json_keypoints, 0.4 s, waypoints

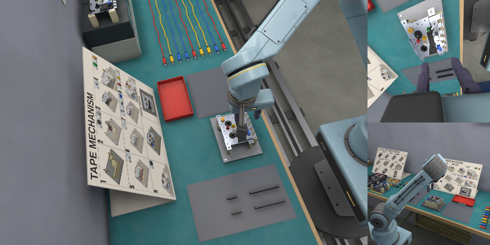R 471 -95 145, 0 0 -100, -100 7 0, 42. Camera 622 276 791, 0 -52 -85, -97 19 -12
{"arm": {"points": [470.4, -94.9, 265.4, 501.6, -97.5, 145.5, 440.2, -92.9, 145.3]}}

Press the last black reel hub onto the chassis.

{"arm": {"points": [466.1, -94.9, 276.4, 498.9, -97.5, 156.4, 433.7, -92.7, 156.3]}}
